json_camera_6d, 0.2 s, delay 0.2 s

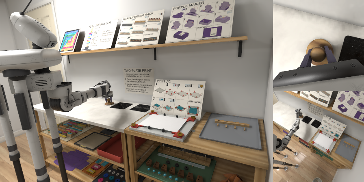R -289 107 1791, 9 78 62, 100 -6 -7, 41. Base. Camera 1326, -7 -97 -23
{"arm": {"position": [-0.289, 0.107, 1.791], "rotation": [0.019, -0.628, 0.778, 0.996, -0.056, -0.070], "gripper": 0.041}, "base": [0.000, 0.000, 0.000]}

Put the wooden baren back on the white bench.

{"arm": {"position": [-0.288, 0.114, 1.792], "rotation": [0.020, -0.621, 0.784, 0.996, -0.057, -0.070], "gripper": 0.031}, "base": [0.000, 0.000, 0.000]}
